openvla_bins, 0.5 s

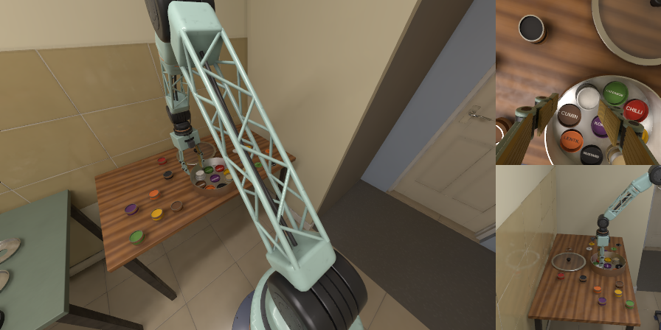R -322 12 996, 1 76 65, 71 -47 53, 80. Base. Camera 769, 0 -76 -65

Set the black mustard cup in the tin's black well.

37 126 134 128 146 143 116 128 128 128
